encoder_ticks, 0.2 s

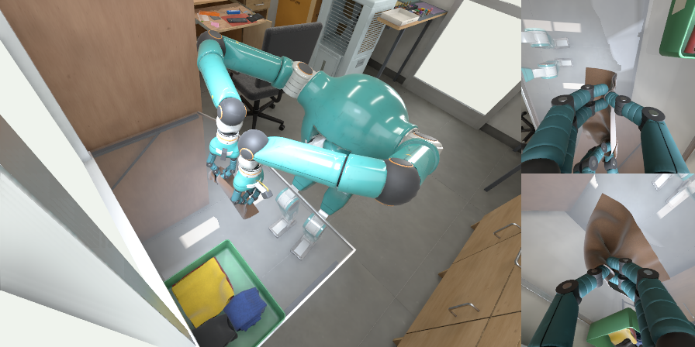R joints 126 71 -86 113 97 -82 -65, 502 -168 930, 16 -1 -99, -68 72 -12, 0, tips 0 -5 146, 12 6 147, -12 4 147. L joints 137 35 -95 82 -65 80 66, 511 -38 935, 1 0 -100, 100 -8 1, 0, tips 0 5 142, 12 -8 145, -12 -7 145. Torso joints 382. Base. Camera 814 228 1574, -50 -38 -78, -71 69 12
3478,2858,1067,3336,3156,1120,1311,0,0,-5,146,12,6,147,-12,4,147,3607,2449,965,2978,1306,2954,2801,0,0,5,142,12,-8,145,-12,-7,145,382,0,0,2048

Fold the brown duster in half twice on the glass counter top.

3494,2878,1073,3371,3141,1114,1394,0,0,19,131,12,-15,137,-12,-15,136,3632,2460,966,3019,1288,2942,2838,0,0,-9,134,12,7,138,-12,6,139,382,0,0,2048
